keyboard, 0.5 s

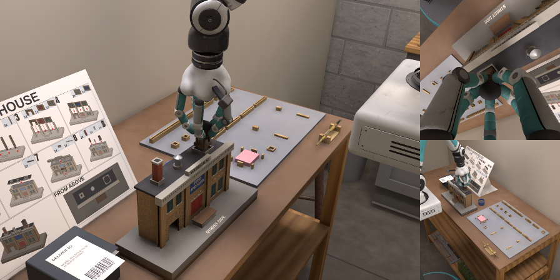R 7 491 916, -1 100 9, -84 -6 53, 26, tips 0 -20 146, 19 -6 146, 13 17 146, -13 17 146, -20 -6 146. Base. Camera 690, 2 49 87, 100 -4 0

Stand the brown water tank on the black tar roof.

> f5 w1 e1 x15
